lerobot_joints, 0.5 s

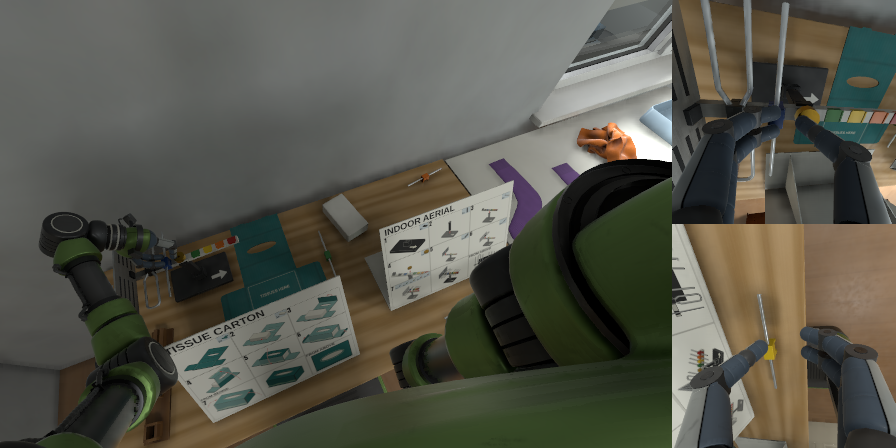R joints 97 -10 100 47 -95 85, 139 -534 834, 12 1 -99, -99 0 -12, 36, tips 0 -27 145, 12 26 147, -12 26 146. L joints 19 23 77 49 -109 86, 578 286 940, 1 -14 -99, 3 -99 14, 16, tips 0 21 145, 12 -12 143, -12 -11 143. Torso joints 719. Base. Camera 90 -28 1709, 47 -18 -86, -36 -93 0
{"right_j1.pos": 96.8, "right_j2.pos": -10.0, "right_j3.pos": 100.0, "right_j4.pos": 46.8, "right_j5.pos": -95.1, "right_j6.pos": 85.4, "right_grip.pos": 28, "right_thumb_x.pos": 0.0, "right_thumb_y.pos": -26.7, "right_thumb_z.pos": 145.4, "right_index_x.pos": 11.5, "right_index_y.pos": 25.9, "right_index_z.pos": 147.0, "right_middle_x.pos": -11.5, "right_middle_y.pos": 26.2, "right_middle_z.pos": 146.5, "left_j1.pos": 18.9, "left_j2.pos": 22.6, "left_j3.pos": 77.0, "left_j4.pos": 49.0, "left_j5.pos": -108.8, "left_j6.pos": 85.5, "left_grip.pos": 12, "left_thumb_x.pos": 0.0, "left_thumb_y.pos": 21.3, "left_thumb_z.pos": 145.4, "left_index_x.pos": 11.5, "left_index_y.pos": -11.7, "left_index_z.pos": 143.0, "left_middle_x.pos": -11.5, "left_middle_y.pos": -11.4, "left_middle_z.pos": 142.8, "t1.pos": 719.4, "forward.pos": 0.0, "left.pos": 0.0, "turn_left.pos": 0.0}

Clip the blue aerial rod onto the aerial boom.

{"right_j1.pos": 96.7, "right_j2.pos": -10.3, "right_j3.pos": 100.6, "right_j4.pos": 46.8, "right_j5.pos": -95.2, "right_j6.pos": 85.7, "right_grip.pos": 28, "right_thumb_x.pos": 0.0, "right_thumb_y.pos": -27.5, "right_thumb_z.pos": 145.4, "right_index_x.pos": 11.5, "right_index_y.pos": 25.5, "right_index_z.pos": 147.0, "right_middle_x.pos": -11.5, "right_middle_y.pos": 26.9, "right_middle_z.pos": 146.6, "left_j1.pos": 17.7, "left_j2.pos": 21.9, "left_j3.pos": 79.3, "left_j4.pos": 49.6, "left_j5.pos": -109.2, "left_j6.pos": 88.0, "left_grip.pos": 37, "left_thumb_x.pos": 0.0, "left_thumb_y.pos": 20.7, "left_thumb_z.pos": 145.4, "left_index_x.pos": 11.5, "left_index_y.pos": -41.8, "left_index_z.pos": 151.2, "left_middle_x.pos": -11.5, "left_middle_y.pos": -43.5, "left_middle_z.pos": 151.0, "t1.pos": 718.3, "forward.pos": 0.1, "left.pos": 0.2, "turn_left.pos": 0.0}
